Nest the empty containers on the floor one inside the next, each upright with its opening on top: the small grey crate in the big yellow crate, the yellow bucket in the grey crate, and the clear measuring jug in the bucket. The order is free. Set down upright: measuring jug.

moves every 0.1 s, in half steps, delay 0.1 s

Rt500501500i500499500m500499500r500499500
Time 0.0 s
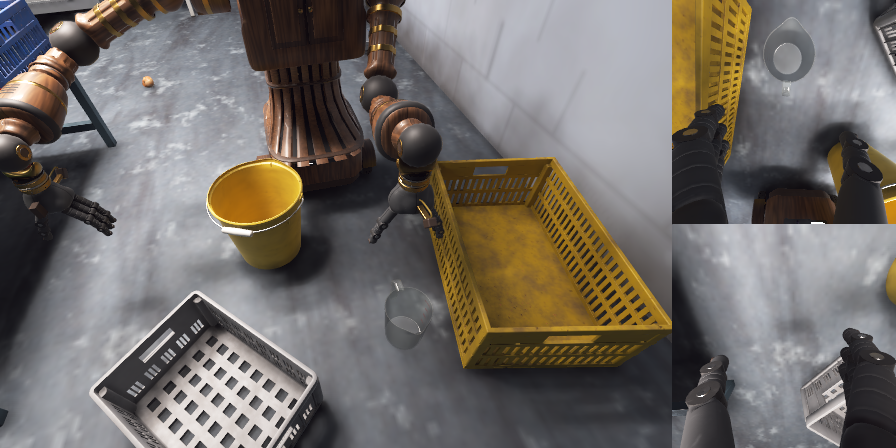C548 R329653392500600500598500520126t500425645i523574647m500574647r477574647e335573474 L532648376500600500402500480126t500576645i523426647m500426647r477426647e523608459

R503488496500502500500t500509500i500491500m500491500r500491500 L509494498500504498500
R508472491500504498500t500512500i500488500m500488500r500488500 L520484494499510496500
R521464477499508496500t500511500i500489500m500489500r500489500 L532474490497518493500
R536468460498516491500t500509499i500490499m500490499r500490499 L541466489498522491500
R549476444496524487500t500507499i500489499m500489499r500489499 L550460485498528491500
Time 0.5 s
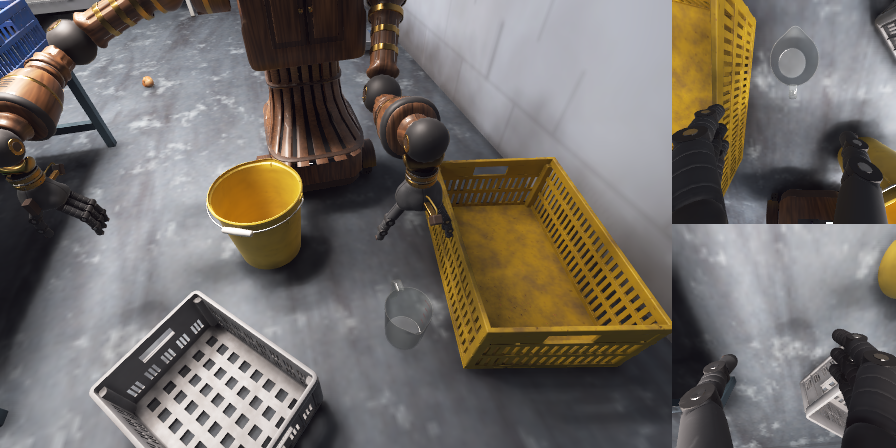C548 R334647387504600499599497513105t500437646i523560647m500560647r477560647e336574472 L539643374504600499400504492126t500576645i523426647m500426647r477426647e526607457

R558480434497528485500t500506500i500489500m500489500r500489500 L558452483496532489500
R565482427497530483500t500506500i500488500m500488500r500488500 L565450482496534487500
R568486421497530483500t500507500i500487500m500487500r500487500 L565448480496536487500
R568490421497532483500t500508500i500488500m500488500r500488500 L565450480496536487500
R570492422495532483500t500509500i500495500m500495500r500495500 L567448480496534487500
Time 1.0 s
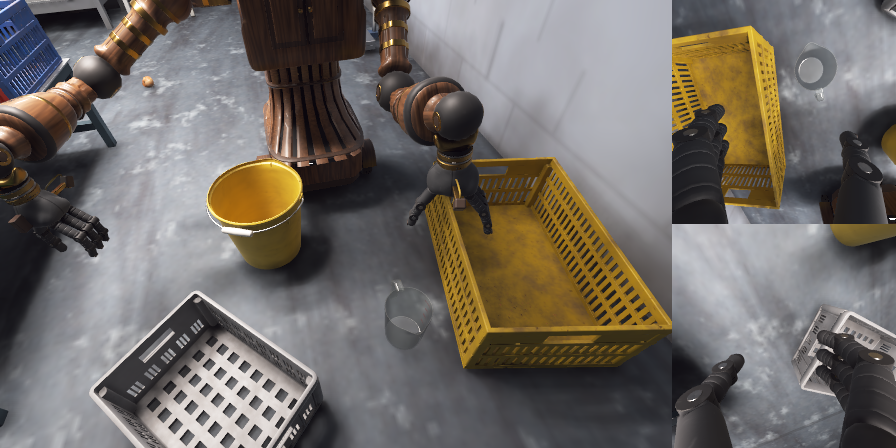C548 R351642366518598493597481485078t500446645i523542647m500542647r477542647e352590455 L556629369514599492404516524126t500576645i523426647m500426647r477426647e535602453

R567492425495532485500t500510500i500496500m500496500r500496500 L565448482497534485500
R565494427497530485500t500510500 L565448482497536485500
R560494432497528485500t500499500i500499500m500499500r500499500 L567448480496536487500
R554494439496526487500t500505500i500495500m500495500r500495500 L567450480496536487500
R549494446496522489500t500503499i500499500m500499500r500499500 L565448482496536487500
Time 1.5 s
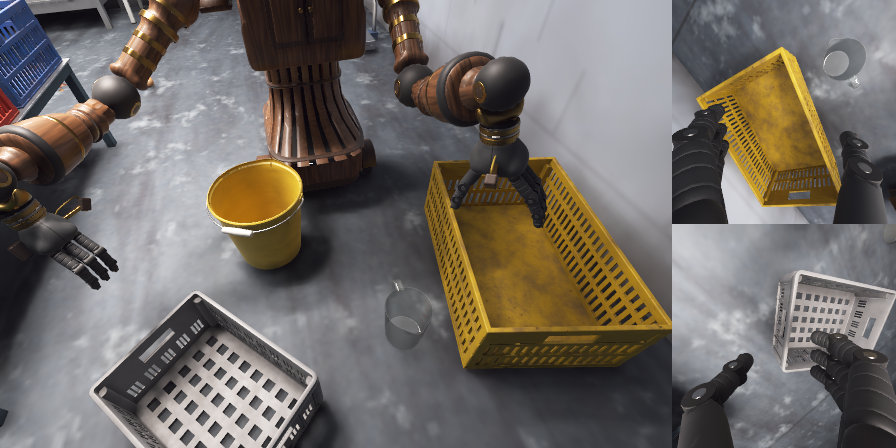C548 R369641347529594484586467460067t500454646i523538647m500538647r477538647e367593440 L574615363522596482420528553126t500576645i523426647m500426647r477426647e546597449

R542496451496520489500 L565448482496534487500
R537496458498518491500t500504500 L565450482496534487500
R531496465497516493500t500505500i500498500m500498500r500498500 L562452483496534487500
R521498477497510495500t500503500i500501500m500501500r500501500 L558456485496530489500
R508498489 L552458485496528491500
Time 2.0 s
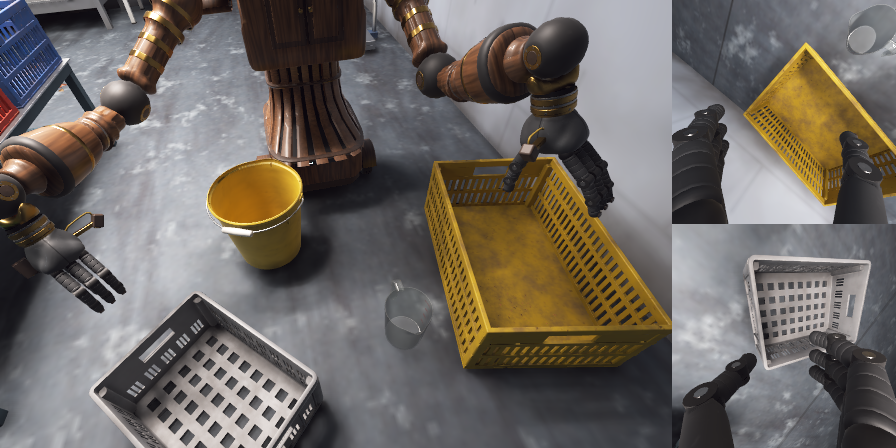C548 R378640336533591477576460449059t500460645i523537647m500537647r477537647e374592434 L592602358526592472445538574126t500576645i523426647m500426647r477426647e558590447

L545464488496524491500
L541468489498522491500
L532474490497518493500
L528478491497514493500
L519484496499510496500
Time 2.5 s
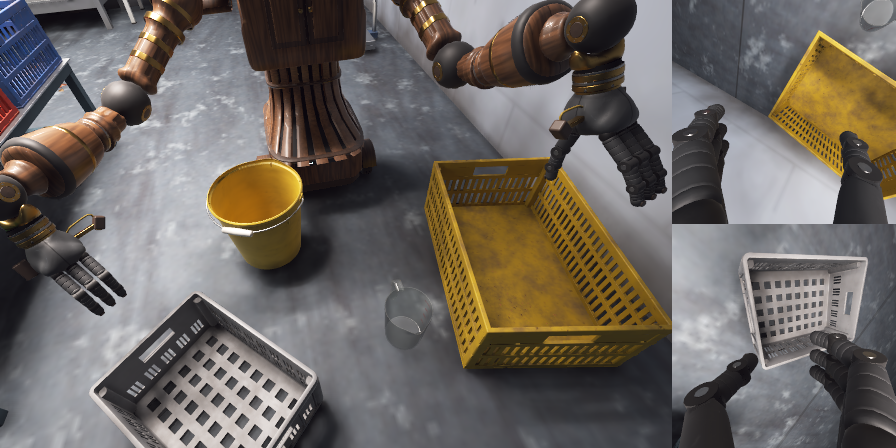C548 R379640336533591477576459449060t500460645i523538647m500538647r477538647e375592433 L602594355526590464463543582126t500576645i523426647m500426647r477426647e565585447

hold
hold
hold
hold
R500500500 L500500500
hold
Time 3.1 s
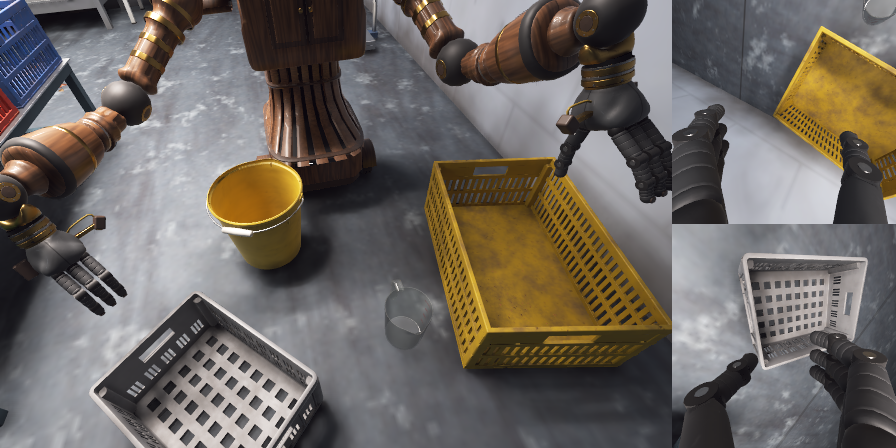C548 R379640336533591477576459449060t500460645i523538647m500538647r477538647e375592433 L603593355526590464465544583126t500576645i523426647m500426647r477426647e566584447

R496500501 L496498497
hold
R500498500 L500498500
R502498500
hold
L500500500
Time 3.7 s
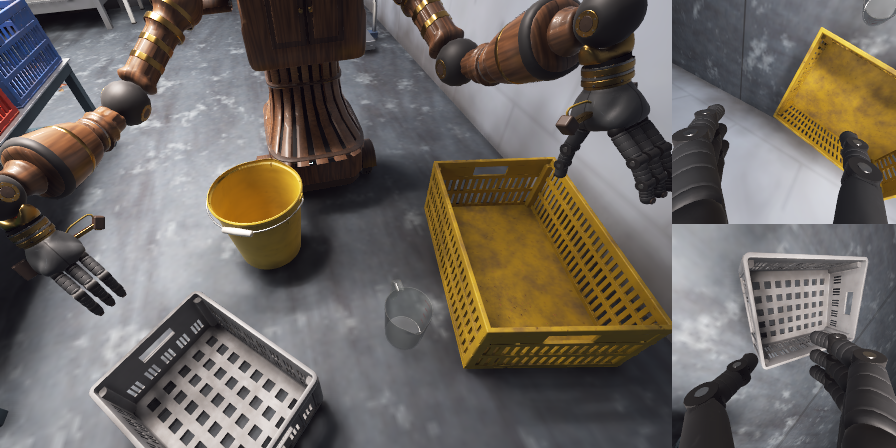C548 R378640336533591477576459449060t500460645i523538647m500538647r477538647e374592434 L603593355526590464465544583126t500576645i523426647m500426647r477426647e566584447

R500508500e500506498 L500508500e500508500
R500520500e500520498 L500520500e500520500
R500534500e500534500 L500534500e500534500
R500544500e500540500 L500544500e500542502
R500548500e502542498 L500550500e499546504
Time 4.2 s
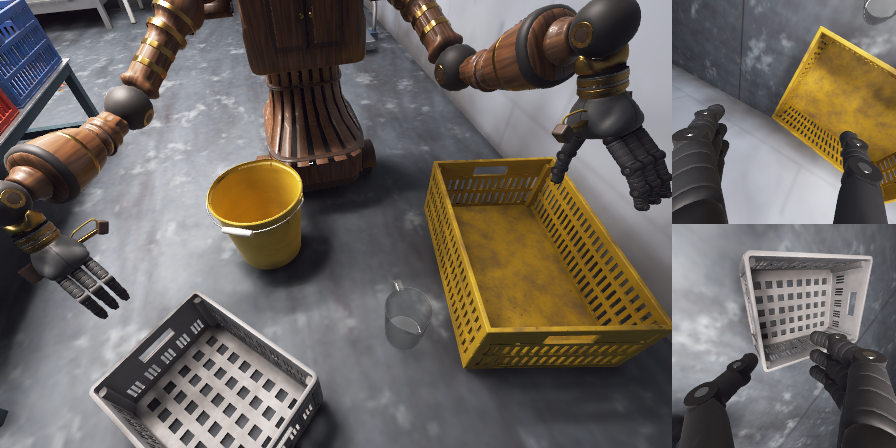C548 R378646336533591477576459449060t500460645i523538647m500538647r477538647e375599434 L603599355526590464465544583126t500576645i523426647m500426647r477426647e566590447

R500544500e500540500 L500544500e500544502
R500538500e500540500 L500540500e500540500
R500538500e500540500 L500536500e500540500
R500538500e500540500 L500538500e500540500
R500538500e500540500 L500538500e500540500
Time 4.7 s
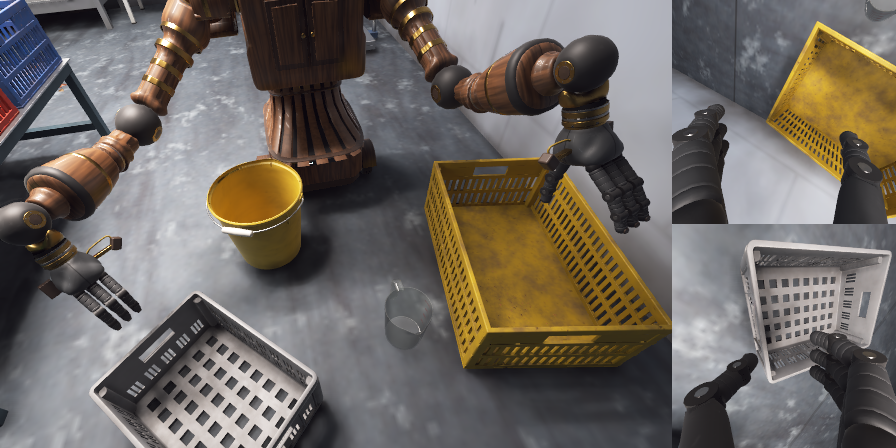C548 R378658336533591477576459449060t500460645i523538647m500538647r477538647e375610433 L603611355526590464465544583126t500576645i523426647m500426647r477426647e566602447

R500536500e500540500 L500538502e500540500
R500540500e500540500 L500540502e500540500
R500540500e500540500 L500540500e500540500
R500538502e500540500 L500538500e500540500
R500536500e500538500 L500536500e500538498
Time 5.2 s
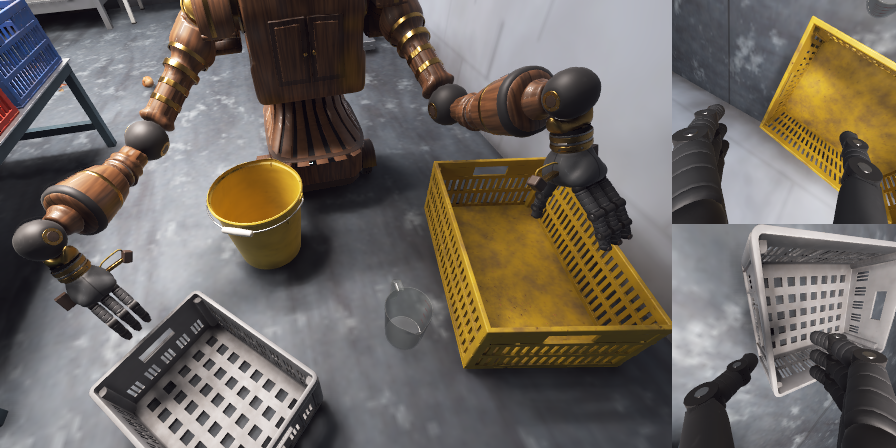C548 R378669336533591477576459449060t500460645i523538647m500538647r477538647e375621434 L603622355526590464465544583126t500576645i523426647m500426647r477426647e565613447

R500530500e498538498 L500530500e500536498
R500522500e498534500 L500520500e501528496
L500508500
hold
hold
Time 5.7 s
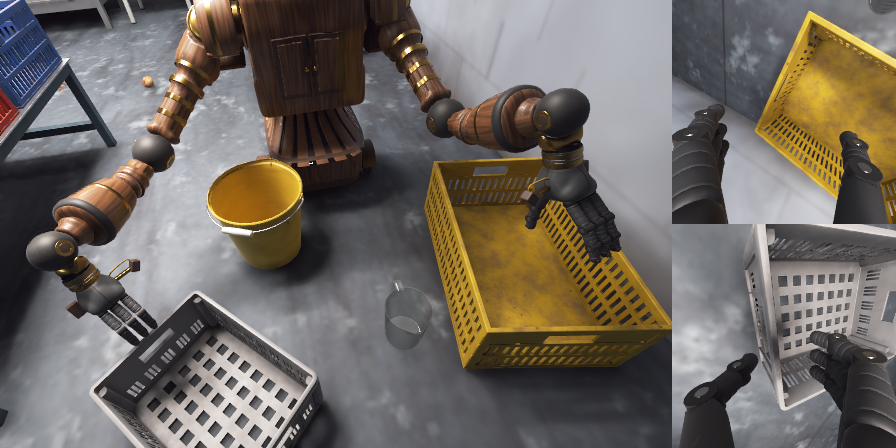C548 R378675336533591477576459449060t500460645i523538647m500538647r477538647e374627434 L603628354526590464465544583126t500576645i523426647m500426647r477426647e566619446

hold
hold
R504518501
R506536499
R504552499
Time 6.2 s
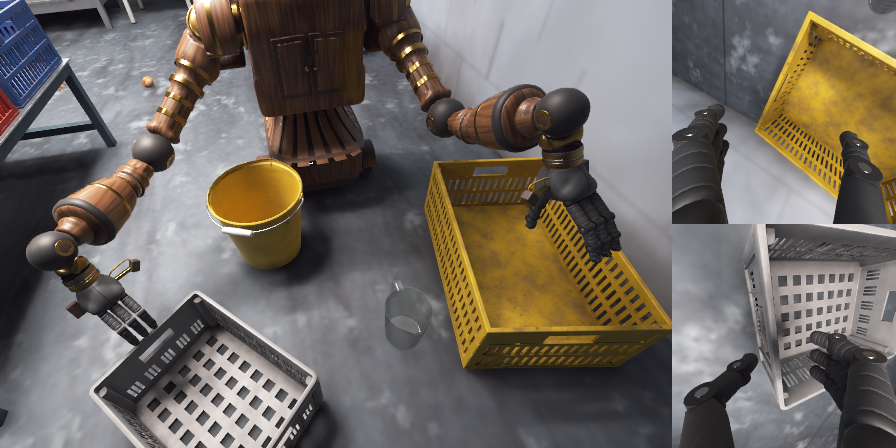C548 R379678336533591477576459449060t500460645i523538647m500538647r477538647e376628433 L603628355526590464465544583126t500576645i523426647m500426647r477426647e566619447

R502558498
R502562500
R502558500
R500550498
R502542498
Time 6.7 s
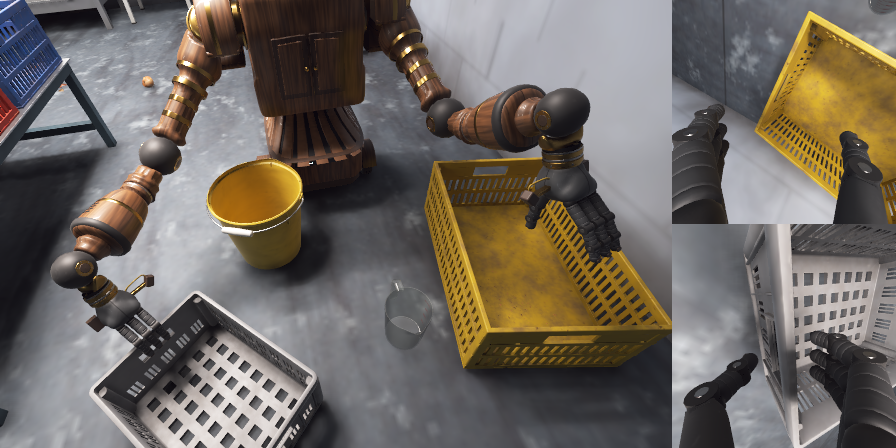C548 R379693336534591477576459449060t500460645i523538647m500538647r477538647e380629431 L603628355526590464465544583126t500576645i523426647m500426647r477426647e566619447

R502534498500502500500
R502526498
R500512498
hold
R500498500
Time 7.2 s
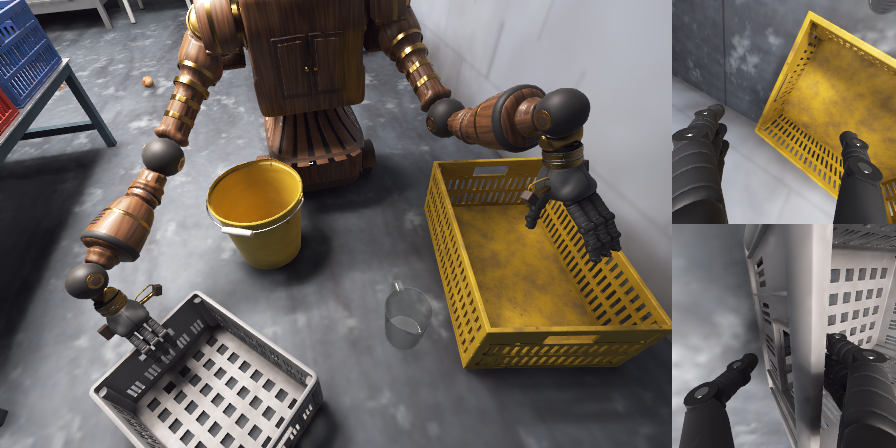C548 R380700335534591477575459448060t500460645i523538647m500538647r477538647e382628429 L603628355526590464465544583126t500576645i523426647m500426647r477426647e566619447

hold
R500500500t500510500i500492500m500492500r500492500
Rt500514501i500494502m500494502r500494502
Rt500514501i500487498m500487498r500487498
Rt500514500i500487497m500487497r500487497
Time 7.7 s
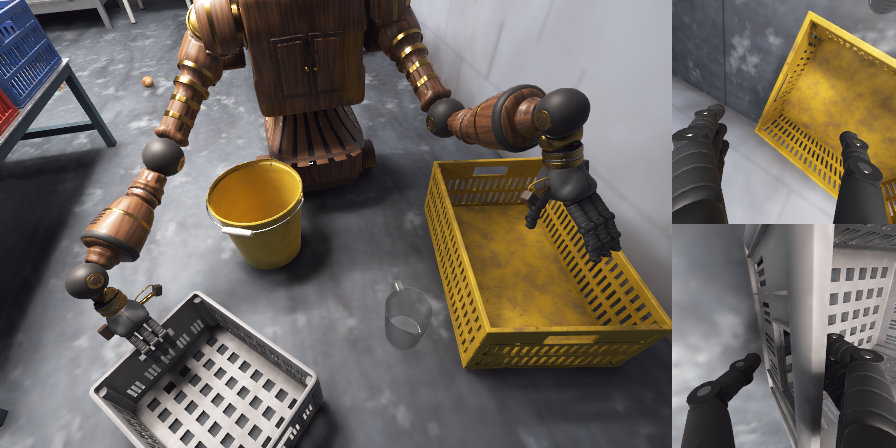C548 R380700335533591477575459448046t500469645i523533647m500533647r477533647e382628429 L603628355526590464465544583126t500576645i523426647m500426647r477426647e566619447

Rt500513499i500487497m500487497r500487497
Ri500487496m500487496r500487496
Ri500488496m500488496r500488496
Ri500488495m500488495r500488495
Rt500502500i500488495m500488495r500488495
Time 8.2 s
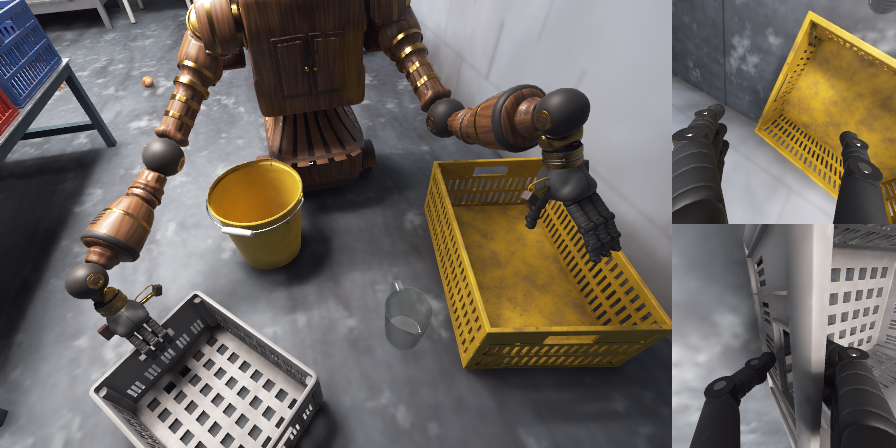C548 R380700335533591477575459448014t500482645i523513642m500513642r477513642e382628429 L603628355526590464465544583126t500576645i523426647m500426647r477426647e566619447

Rt500503500i500488494m500488494r500488494
Rt500504500i500489494m500489494r500489494
Rt500505500i500489494m500489494r500489494
Rt500507499i500489493m500489493r500489493
R498498502t500509498
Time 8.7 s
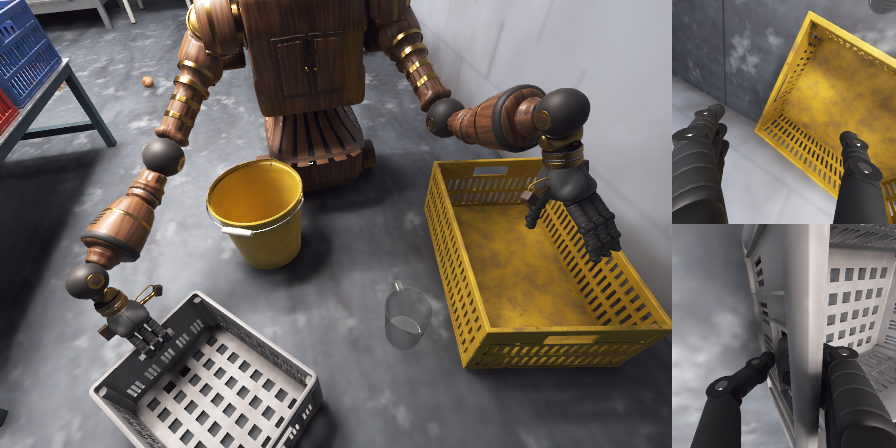C548 R380700335533591477575459448004t500481646i523503638m500503638r477503638e383628429 L603628355526590464465544583126t500576645i523426647m500426647r477426647e566619447

R498490502497500495500t500512496
R498480502494500491500t500514495
R500468500490500486500t500514494
R498458500487500483500t500514492i500496497m500496497r500496497
R496448499485500481500m500495497
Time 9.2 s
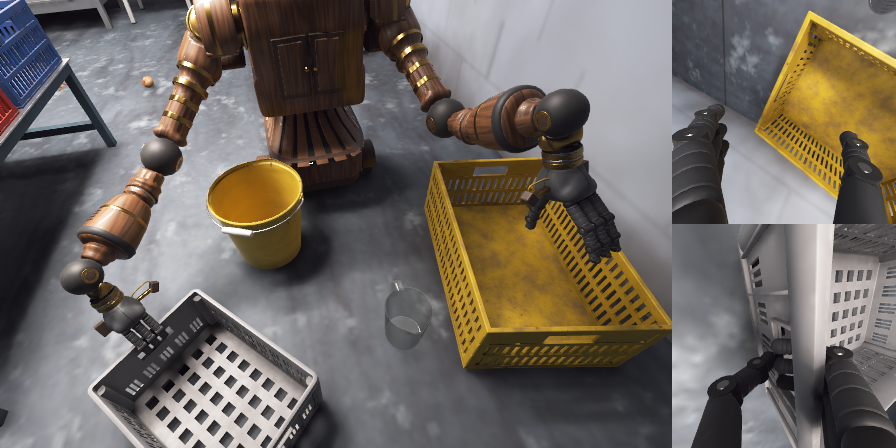C548 R380696336540587472572451451000t500482646i523498633m500498633r477498634e378630434 L603628354526590464465544583126t500576645i523426647m500426647r477426647e566619447

R496440499486500479500t500516492i500495497
R498430502487500481500t500521491
R498430500489500484500t500520492
R500438498t500518494
R500452500
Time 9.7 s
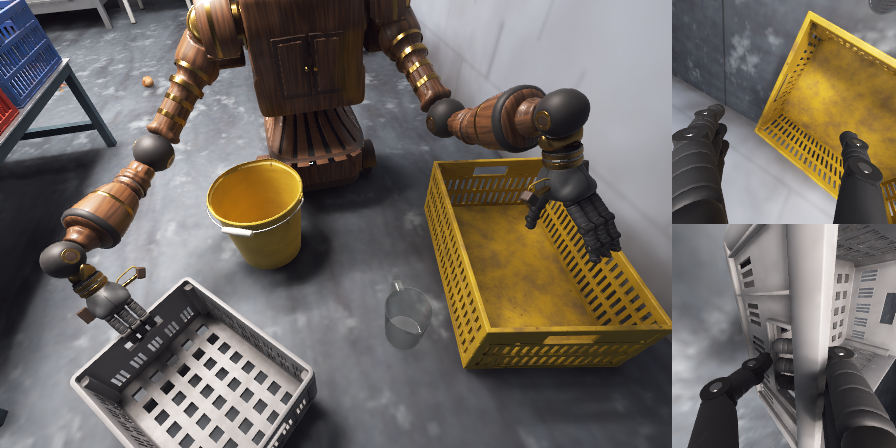C548 R379681336546583468568444453002t500478644i523498634m500498634r477498634e371629438 L603628354526590464465544583126t500576645i523426647m500426647r477426647e566619447

R502470500
hold
hold
hold
R500490500489498486500
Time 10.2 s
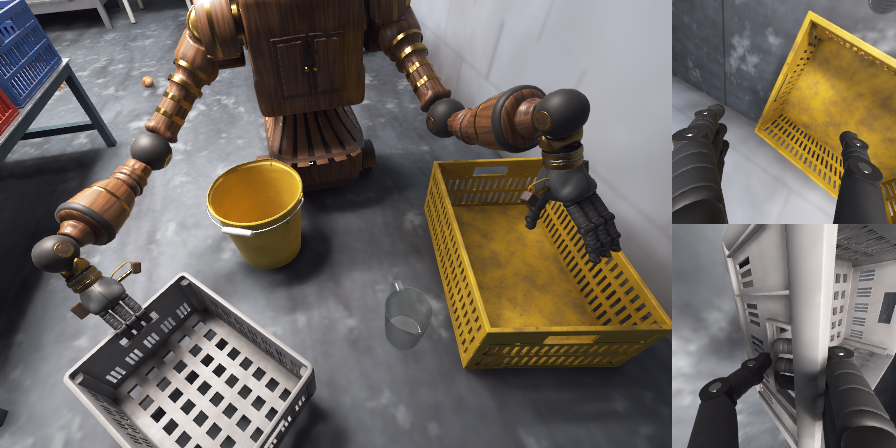C548 R379678336546583469568444453003t500478644i523498634m500498634r477498634e371629438 L603628354526590464465544583126t500576645i523426647m500426647r477426647e566619447

R500490500487498483500
R500490500489500484500 L500496502
R500484500e495492505 L500488502e500492500
R500472500e495480503 L500478502e500480500
R500460500e495470505 L500466502e500470500
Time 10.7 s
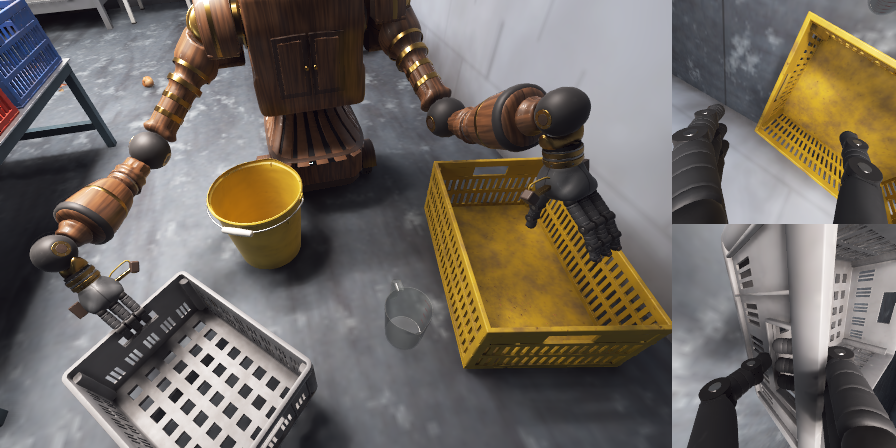C548 R379676336549581467566441454003t500477644i523498634m500498634r477498634e370627438 L603626354526590464465544583126t500576645i523426647m500426647r477426647e566617447

R502452502490500488500e495464507 L502460500e500462500
R502446502e493458507 L502450500e500454498
R500438500490500488500e493454505 L500442502e500450498
R500438500e493454505 L500442502e500452498
R502444502490500488500e495456505 L500450500e500454498
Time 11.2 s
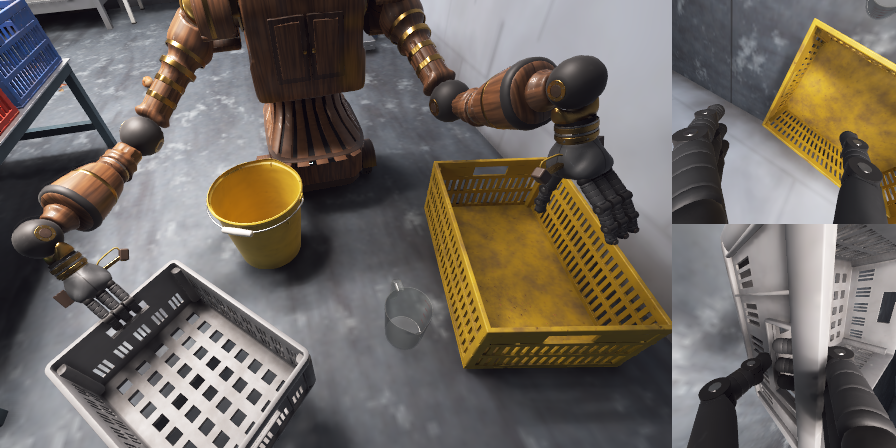C548 R379663335550580466566440455003t500477644i523498634m500498634r477498634e369615439 L603613354526590464465544583126t500576645i523426647m500426647r477426647e566604446

R502446502e495458503 L502454500e500456500
R500448502e497456504 L500454502e500456500
R500448502e498456502 L500454502e500458500
R502446502e498456502 L500452502e500456500
R502446502e498456502 L500452502e500456500
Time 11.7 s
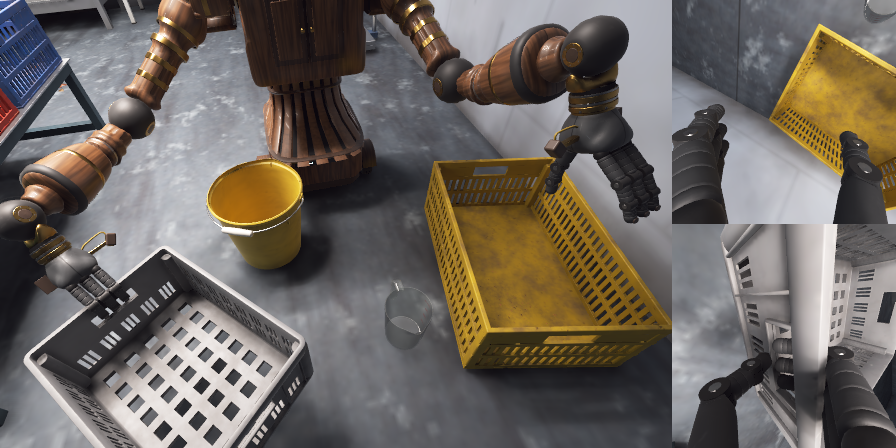C548 R379650335550580466566440455003t500477644i523498634m500498634r477498634e369602439 L603600354526590464465544583126t500576645i523426647m500426647r477426647e566592446

R502446502e498456502 L502452502e500456500
R500450502e498456502 L502454502e500456500
R500448502e498456502 L500454500e500456500
R502446502e498456502 L500452500e500456500
R502446502e497456504 L500452502e500456500
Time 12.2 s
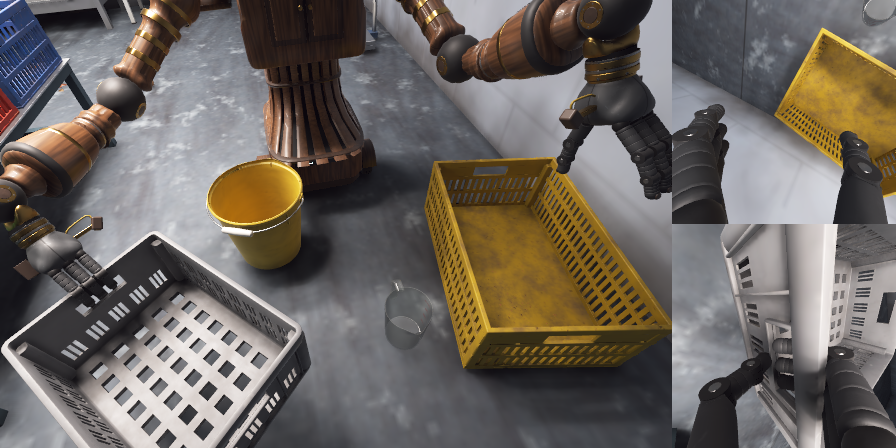C548 R379638335550580466566440455003t500477644i523498634m500498634r477498634e369590439 L603588354526590464465544583126t500576645i523426647m500426647r477426647e566579446

R502448502e498456502 L502452502e500456500
R500448502e498456502 L502454502e500456500
R500448502e498456502 L500454502e500456500
R500452502e498458502 L500460502e500460502
R502460502e500462502 L500468502e500466502
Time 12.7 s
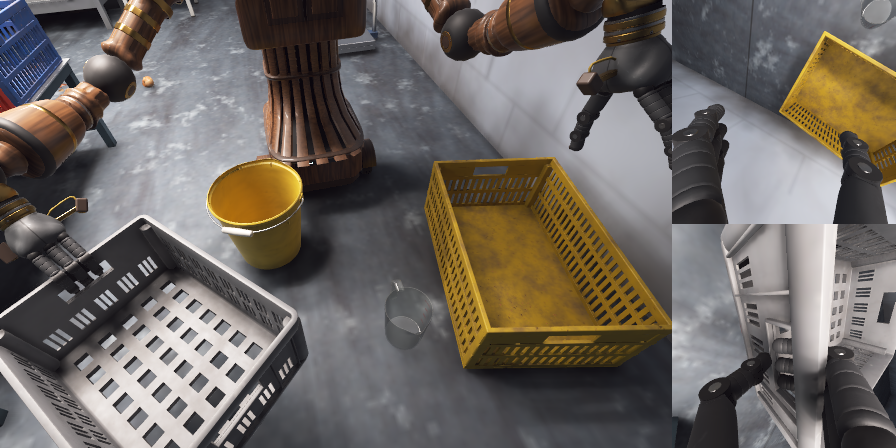C548 R379626335550580466566439455003t500477644i523498634m500498634r477498634e369577439 L603576354526590464465544583126t500576645i523426647m500426647r477426647e566567446

R502472502e502476500 L502478502e500480500
hold
R500490502 L500496502
hold
hold
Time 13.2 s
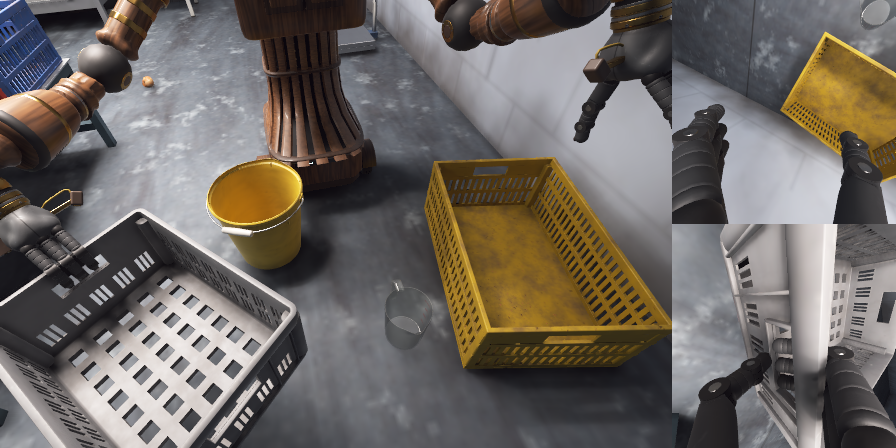C548 R379624336550580466566439455003t500477644i523498634m500498634r477498634e369575439 L603574354526590464465544583126t500576645i523426647m500426647r477426647e566564447

hold
R500476500 L498480502500504500500t500497500i500503500m500503500r500503500
R502462502492498488500 L493468505500510500500t500489500i500511500m500511500r500511500
R514454503490496486500 L484472507500518500500t500488500i500512500m500512500r500512500
R529458506490492486500 L478490508500524502500t500490500i500511500m500511500r500511500
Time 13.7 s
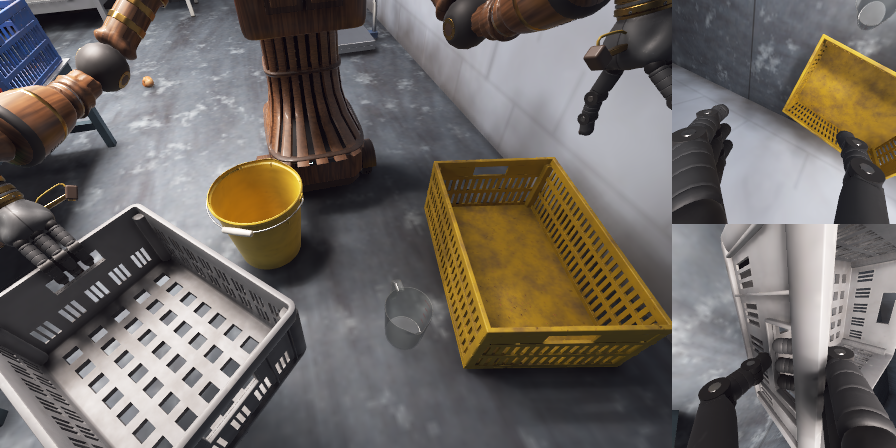C548 R380618336551579466566439456003t500477644i523498634m500498634r477498634e368574440 L601569355523590462471544585114t500567645i523435647m500435647r477435647e566563446

R549476507492484488500 L472506509502530502500t500492500i500511500m500511500r500511500
R567496511492478488500 L468512510502536502500t500493500i500511500m500511500r500511500
R583508512492474488500 L466518510502538502500i500511500m500511500r500511500
R593510514492472488500 L466522510502538502500t500494500i500511500m500511500r500511500
R599510513492470488500 L465524512502538502500t500493500i500511500m500511500r500511500
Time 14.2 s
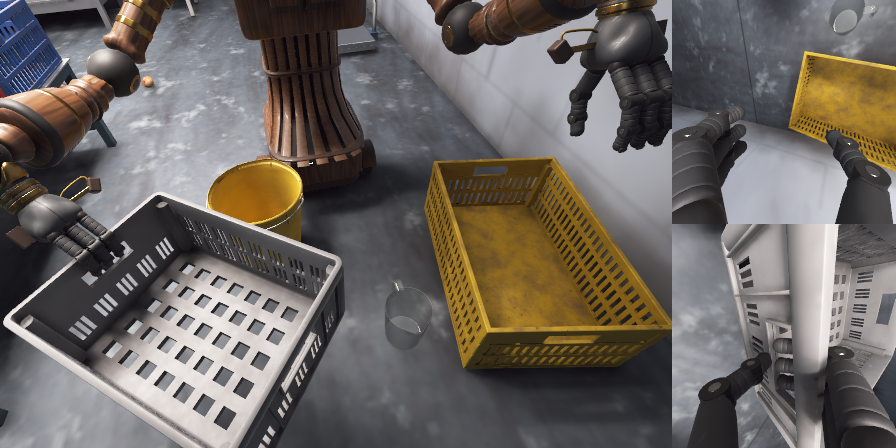C548 R399619338557579476573438470003t500477644i523498634m500498634r477498633e376578438 L592574357509590458500542591089t500558646i523451647m500451647r477451647e567568450

R601510513492468488500 L465526512502538502500t500492500i500511500m500511500r500511500
R601510513494470489500 L466526510502538502500t500490499i500504500m500504500r500504500
R599510513494470487500 L468526510502538502500t500490499i500505500m500505500r500505500
R597512515496470487500 L468526510502538502500t500490500
R591512513496472487500 L466526510502536500500t500501500i500501500m500501500r500501500
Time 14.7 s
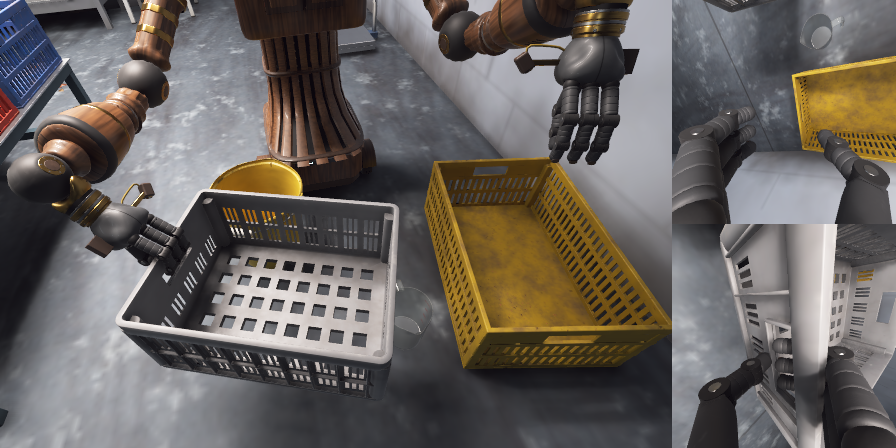C548 R427624342561578492578438492003t500477644i523498634m500498634r477498634e393582433 L582582359492591460531541586068t500546645i523461647m500461647r477461647e567573453

R585512512496476489500 L464526509502536500500t500495499i500504499m500504499r500504499
R579510511496478487500 L464526509502538502500t500498500i500501500m500501500r500501500
R571510512498478487500 L466526508502538502500t500496500
R565512510498480487500 L466526508502538502500
R557514509498484487500 L464526509502538502500t500491499i500504499m500504499r500504499
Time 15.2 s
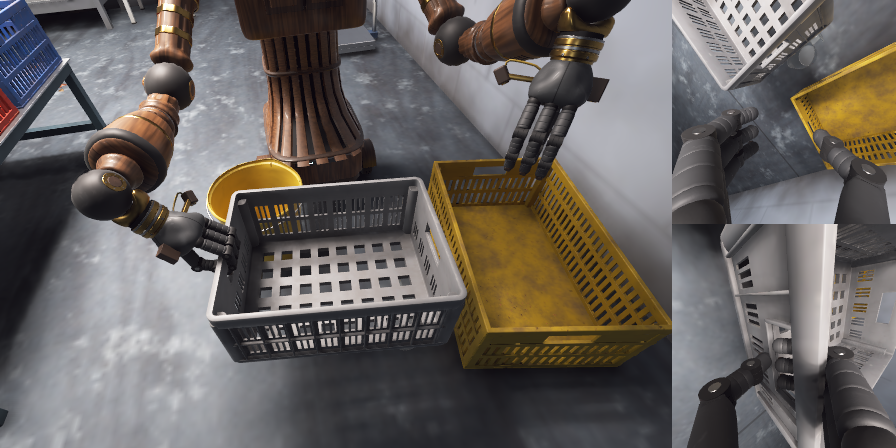C548 R448629345561579504578439510003t500477644i523498634m500498634r477498634e408582428 L572590362478592467559540570063t500543645i523462647m500462647r477462647e564575454

R551514510500486488500 L466526510502538502500t500497500i500499500m500499500r500499500
R541514508500488488500 L466526510502538502500i500499500m500499500r500499500
R533516506501490486500 L464526507502538502500
R522518504501494486500 L464524507502536500500
R510516502 L468522508502534500500
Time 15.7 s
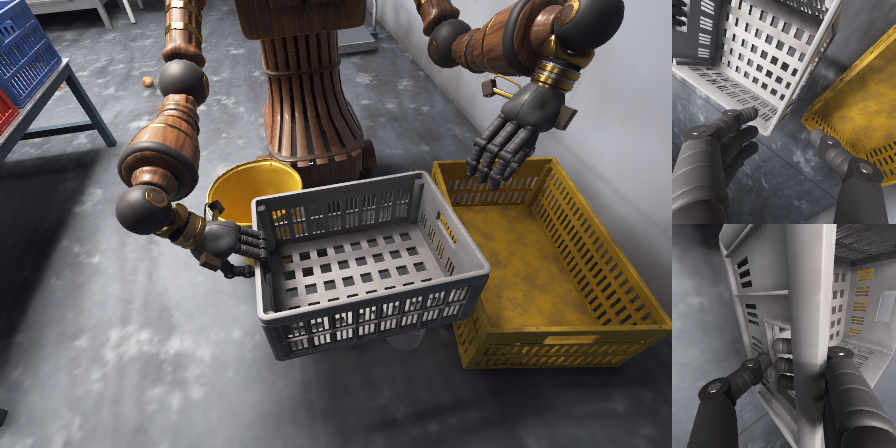C548 R459636346561579510577439519003t500477644i523498634m500498634r477498634e416579426 L562598364466592479580540546059t500539645i523462647m500462647r477462647e560576453

R502508502502498488500 L470520506502530502500
L473518505500528502500
L477516506500524500500
R499490504 L480514506502522500500
R499490504507500487500 L483510505500518500500
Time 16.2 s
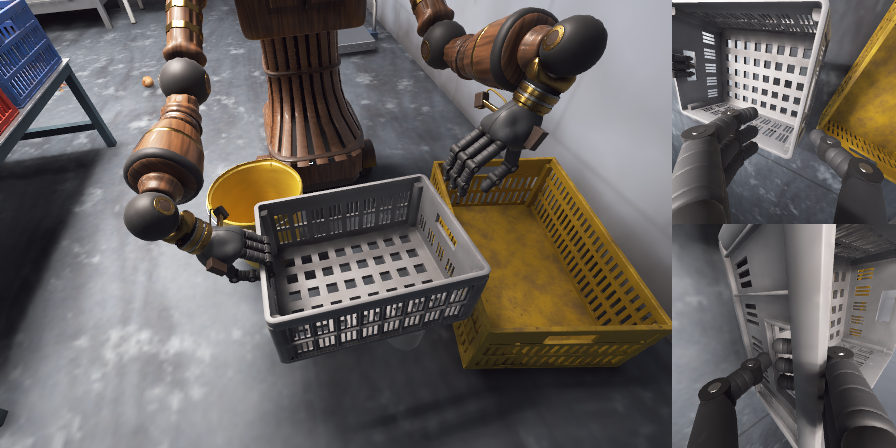C548 R459638346560579510577439520003t500477644i523498634m500498634r477498634e417578425 L555603365461591489588541524060t500540645i523462647m500462647r477462647e557575451

R499492504509502485500 L487508504500514500500
L493504503
R500492502503500486500 L498498502500502500500
hold
R499492504505498487500
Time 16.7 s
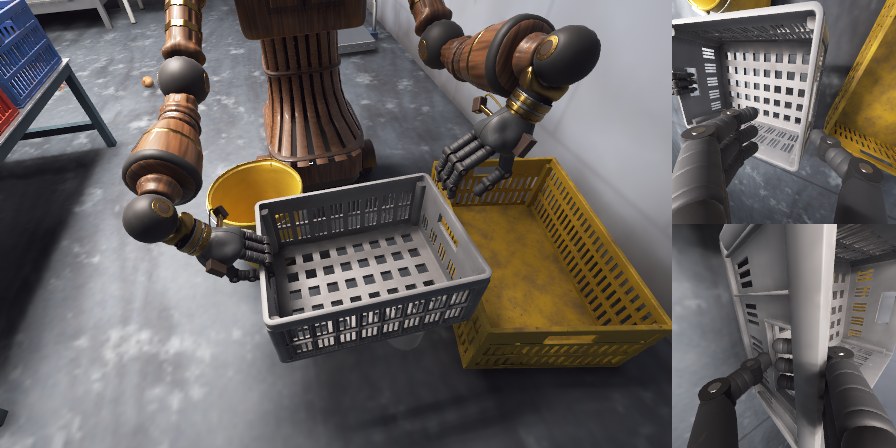C548 R459638346561579511577438517003t500477644i523498634m500498634r477498634e417577424 L553605366460591492590541518060t500540645i523462647m500462647r477462647e555575450

R499492504
hold
hold
hold
R500490502505500487500
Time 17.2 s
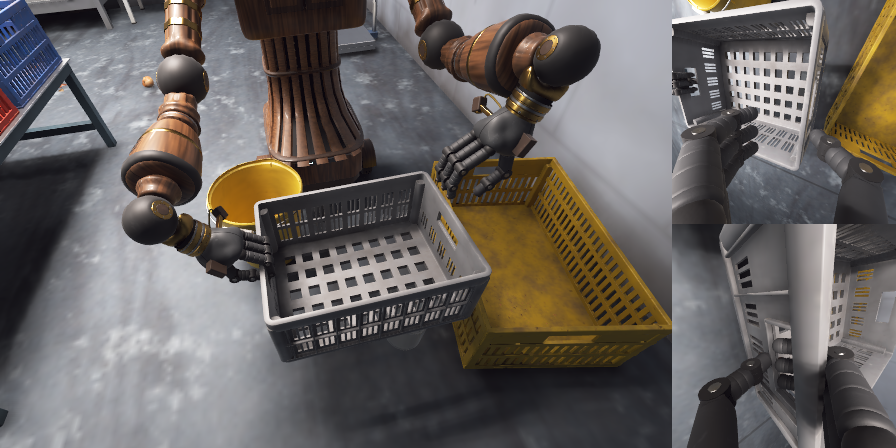C548 R459638347561578513576438517003t500477644i523498634m500498634r477498634e417576423 L553605366460591492589541519060t500540645i523462647m500462647r477462647e555575450

L500496502
R499492504 L501496504
L501496504
hold
hold
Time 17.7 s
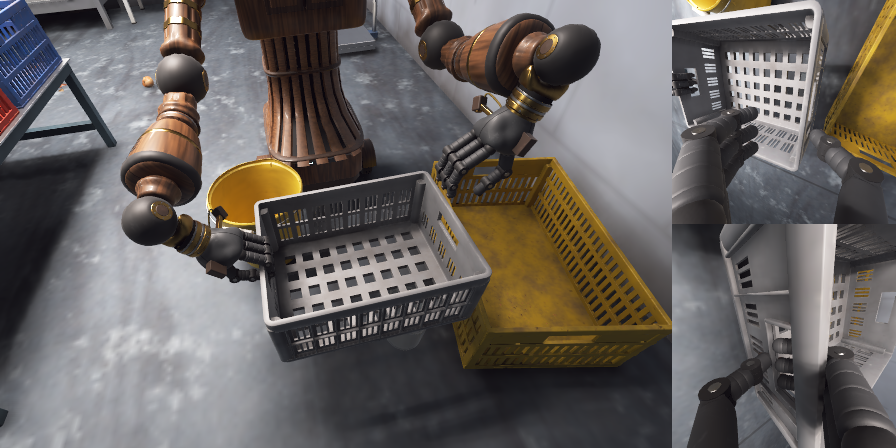C548 R459638347561578513576438517003t500477644i523498634m500498634r477498634e417576423 L553604366460591492589541519060t500540645i523462647m500462647r477462647e556576451

L501514504
L501534506498498502500
L501554506
L499564504
L500568502
